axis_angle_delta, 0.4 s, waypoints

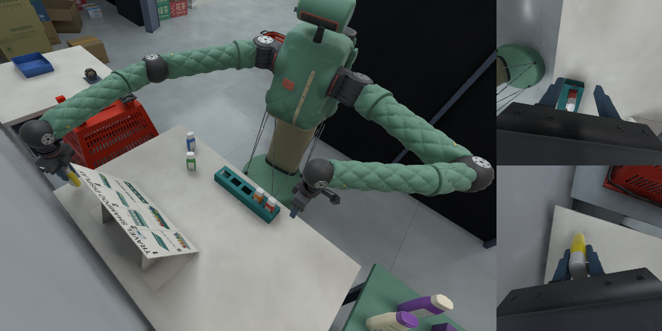R 1043 -515 99, 1 0 -100, -94 -35 -1, 26. L 690 285 172, 0 0 -100, 99 -13 0, 58. Base. Camera 1187 279 891, -59 -26 -76, -53 84 12

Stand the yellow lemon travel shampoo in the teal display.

right position: -6.9 -0.2 6.0; rotation: 0.05 0.04 -1.00 10.7; gripper: 2.0
left position: -0.1 -0.1 0.1; rotation: 0.97 -0.22 0.04 0.1
base: 0.0 0.0 0.1
